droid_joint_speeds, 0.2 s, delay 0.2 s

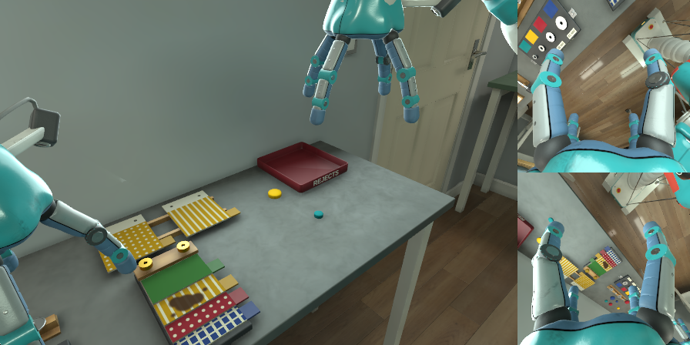R joints 136 28 -77 51 127 -115 -29, 415 -25 386, 0 0 -100, 0 100 0, 126, tips 0 -73 123, 72 0 123, 0 72 123, -72 0 123. L joints 119 78 -78 85 -62 116 -52, 425 356 322, 0 0 -100, 0 -100 0, 126, tips 0 73 123, 73 0 123, 0 -73 123, -73 0 123. Torso joints 360. Base. Camera 196 333 519, 65 -57 -50, -68 -73 -4

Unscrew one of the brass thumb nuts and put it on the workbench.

[0.02, -0.02, 0.00, -0.01, 0.00, -0.01, 0.01, 0.00, 0.000, 0.000, 0.000, 0.000, 0.000, 0.000, 0.000, 0.000, 0.000, 0.000, 0.000, 0.000, 0.00, 0.03, 0.01, 0.03, 0.01, 0.00, 0.00, 0.00, 0.000, 0.000, 0.000, 0.000, 0.000, 0.000, 0.000, 0.000, 0.000, 0.000, 0.000, 0.000, 0.000, 0.259, -0.013, 0.60]
